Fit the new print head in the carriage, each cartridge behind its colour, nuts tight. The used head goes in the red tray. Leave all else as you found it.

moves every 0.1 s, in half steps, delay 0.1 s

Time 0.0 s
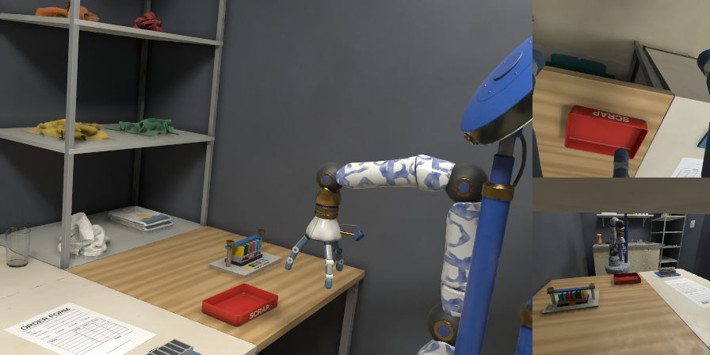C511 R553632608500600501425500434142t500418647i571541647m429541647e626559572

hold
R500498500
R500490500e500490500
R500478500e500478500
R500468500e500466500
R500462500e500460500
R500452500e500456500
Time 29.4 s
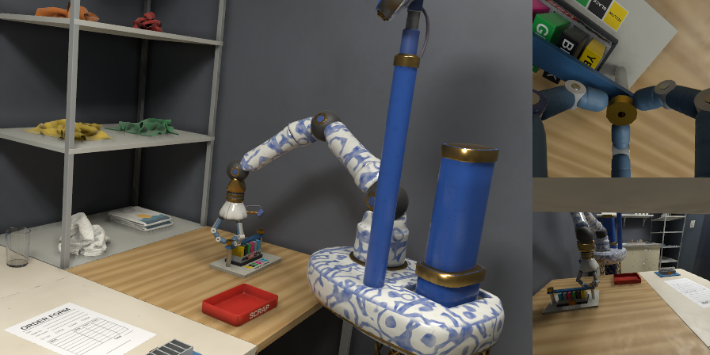C511 R491653711500600500447500415027t500478632i519509633m481510632e556546692

R500500500501624498500
R500498500498624499500i501501500m500501500
R502498501498622499500
R502500501500622500500
R501500498501622498500i500501500m499500500
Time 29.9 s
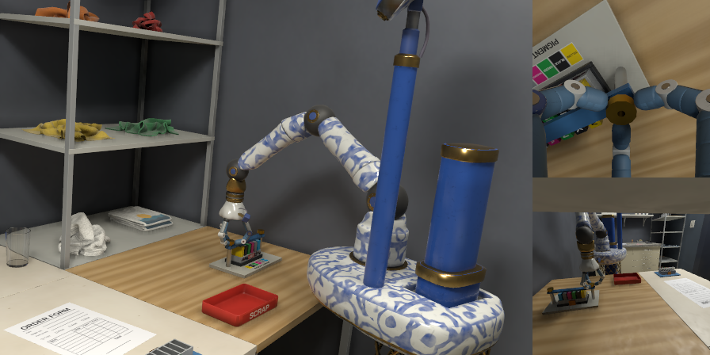C511 R491653711500600500402500521028t500478632i519510633m481511632e549541683

R500498500501622498500m499500500
R500500500500622500500
R500500500500622500500
R500500500498622499500
R500498500500622500500
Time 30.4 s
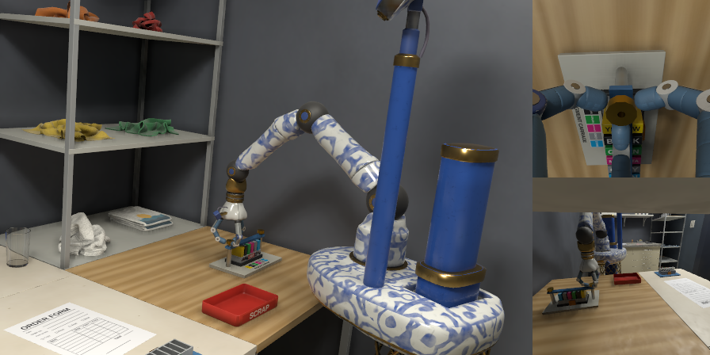C511 R491653711500600500464500593028t500478632i519511633m481511633e544539676

R500500500501622498500e480498475
R500500500501622498500
R500500500500622500500
R500498500500622500500
R501498498500622500500
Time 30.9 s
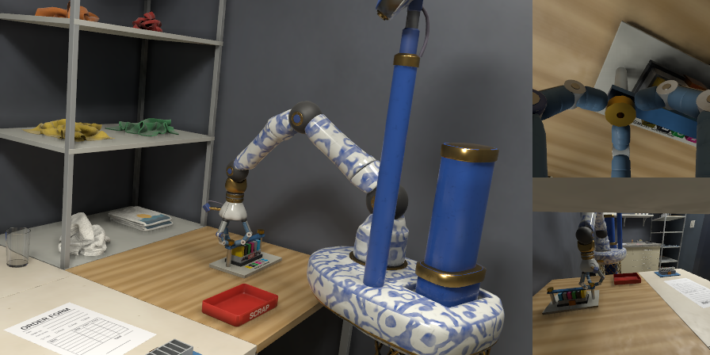C511 R491653711500600500575500566028t500478632i519511633m481511633e537539668

R500500500501622498500
R500500500501614498500
R500500500500574500500
hold
R502500501500504500500
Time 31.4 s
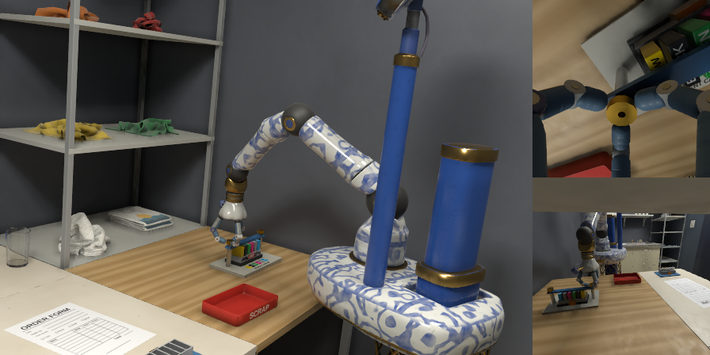C511 R491653711500600500600500494028t500478632i519511633m481511633e532540662

hold
Rt500503501i497499500m502499500
R500500500500498500500t500505501i495497500m504498500
R500500500500496500500m504498500
R500500500500494500500t500499500i495497500m500501500
R500500500500486500500t500501498i498498498m503498498
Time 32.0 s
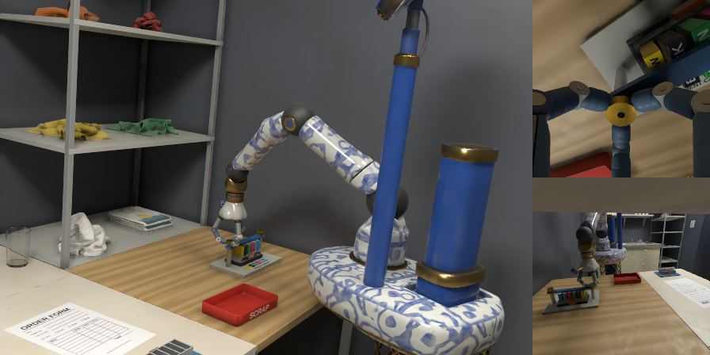C511 R491653711500600500600500497023t500481633i516509634m482510633e532540662

R500500500500446500500t500504497i494497496m506496496
R500500500500404500500t500505497i494496495m507496496
R500498500500382500500
R501498498499378502500t500505497i494495495m508496495
R501498498499378502500t500506497i493494495
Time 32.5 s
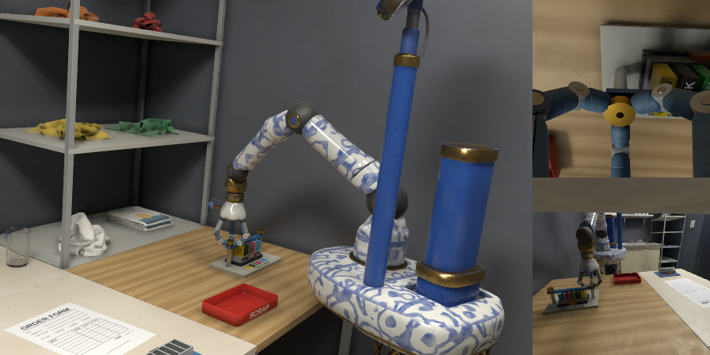C511 R491653711500600500579500561021t500481632i515510632m483509632e535539666

R501498498500378500500i493494494m508496495
R500498500500378500500
R500498500499378502500
R501498498499378502500
R501498498500378500500
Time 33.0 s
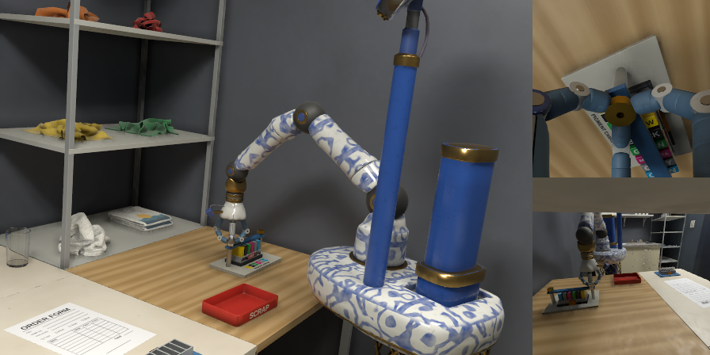C511 R491653711500600500471500596021t500481632i515510632m484509632e542539675

R501498498500378500500e527506535
R501498498499378502500
R502498501499378502500
R500498500499378502500
R500496500499378502500
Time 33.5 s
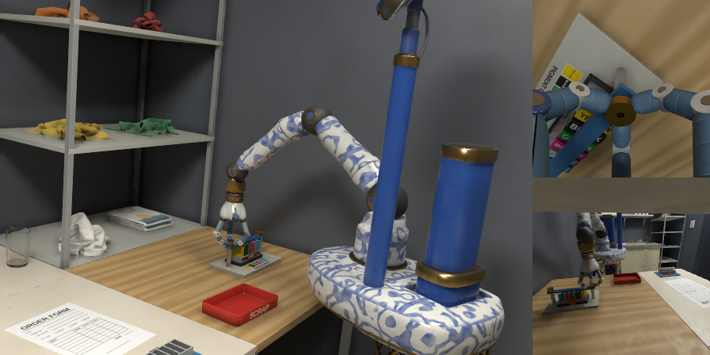C511 R491653711500600500404500527021t500481632i515510632m484509632e548540682

R502496501500378500500
R500498500502378501500i493493495
R500498500501378503500
R500498500499378502500
R500498500500378500500
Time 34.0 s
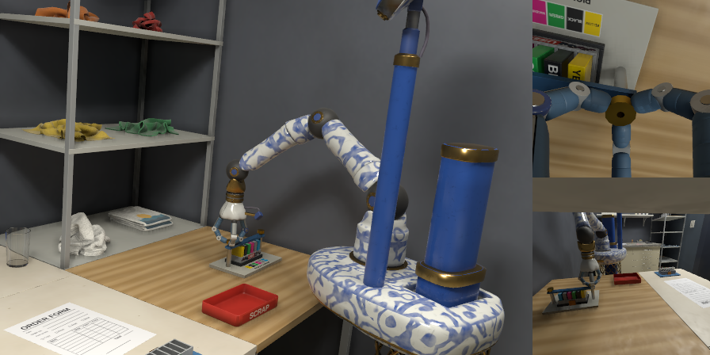C511 R491653711500600500432500426021t500481632i515509632m484509632e554544689

R500496500500376500500
R500498500499376502500
R500498500499378502500
R500496500499386502500e522522524
R500496500500426500500
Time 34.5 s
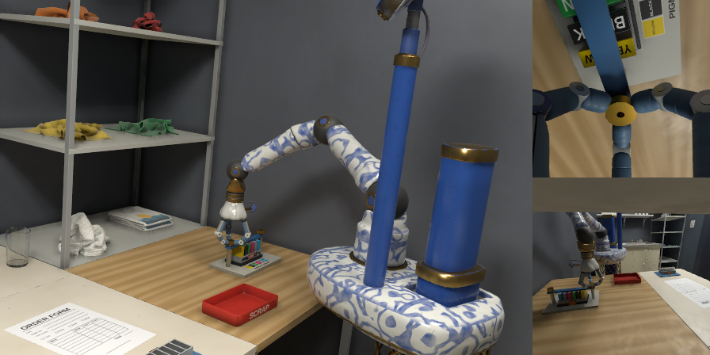C511 R491653711500600500535500406021t500481632i515509632m484510632e559549695

hold
hold
Ri493493494m506494496
Rt500504498i494494496m505496497
R500498500500504500500t500501499i498498499m502499499
R500498500500514500500t500499500i500501500m500501500
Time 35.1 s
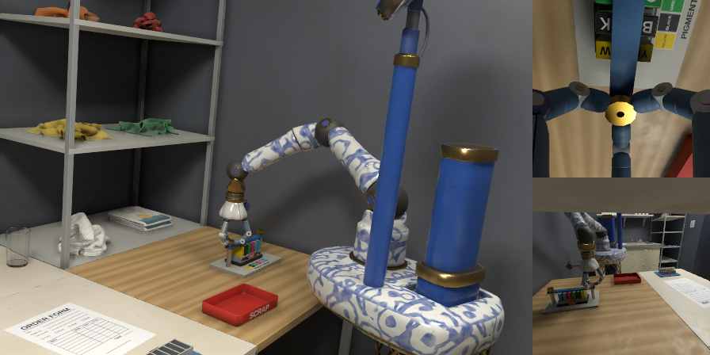C511 R491653711500600500554500416021t500481633i516509633m484510632e560550697

R500498500500554500500t500499500i501501500m499501500
R500498500500596500500t500498500i502501500m498501500
R500500500500618500500t500498499i502501499
R500500500500622500500
R500500500498622499500t500499500
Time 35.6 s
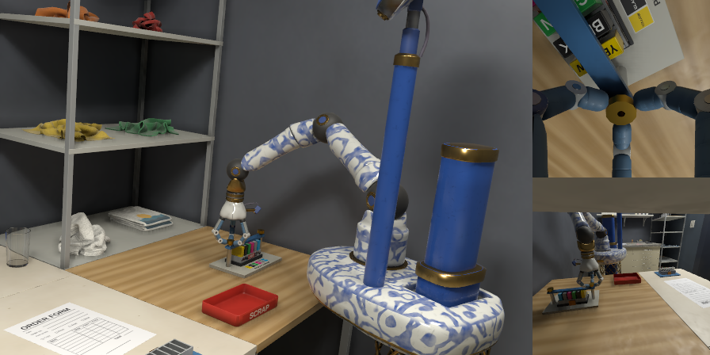C511 R491653711499600500477500403027t500478632i518511633m482511633e557546693

R500500500499622497500i501501500e481486478
R500500500499622497500
R500498500500622500500m499500500
R500498500500622500500
R500500500501622498500
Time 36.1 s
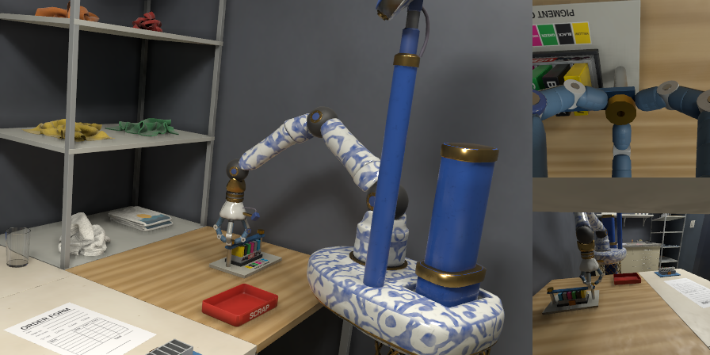C511 R491653711499600500406499466029t500478633i519511633m481511633e552543688

R500500500499624497500
R500500500500624500500
R502498501500622500500
R502500501500622500500
R500500500500622500500
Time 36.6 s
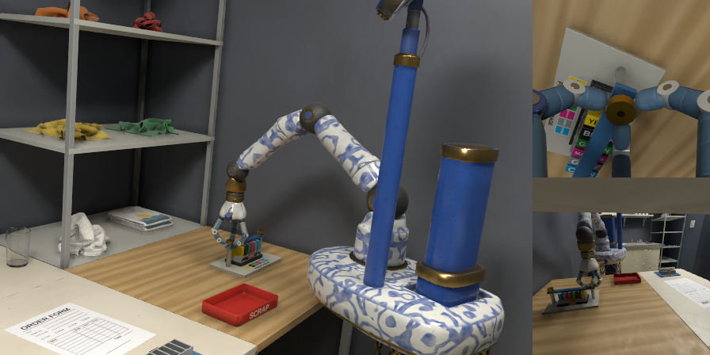C511 R491653711499600500436500577029t500478633i519511633m481511633e545539678

R500500500501622498500
R501498498499622497500
R500500500500622500500e482500476
R500500500500622500500
R500500500500622500500
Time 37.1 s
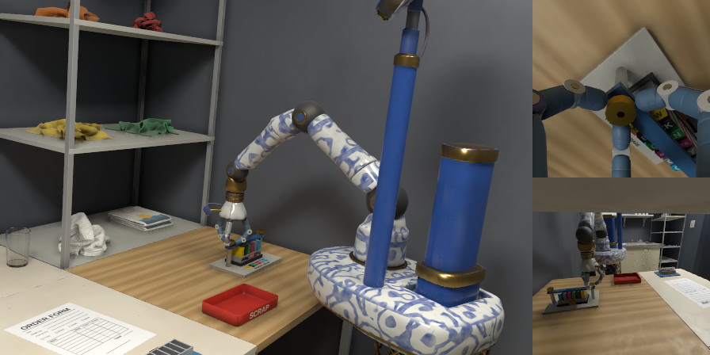C511 R491653711500600500530500596029t500478633i519511633m481511633e540539672

R500498500501622498500
R500500500501622498500
R500500500500622500500
R500500500500614500500
R501500498500572500500
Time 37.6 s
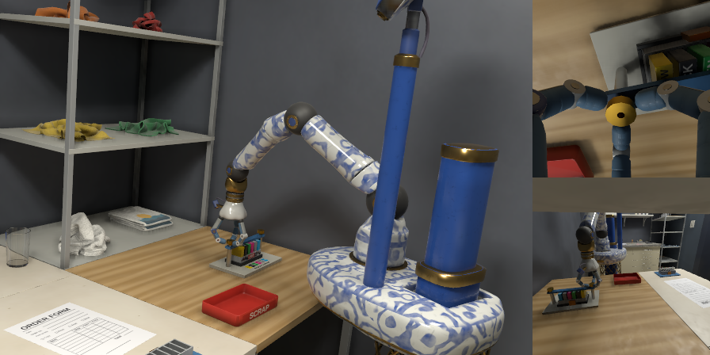C511 R491653711499600500599501517029t500478633i519511633m481511633e534540665

R500500500500528500500
hold
hold
Rt500503500i498498500m502498500
R501498498500496500500t500505500i496497500m504497500
R501498498500494500500t500505500m504497500
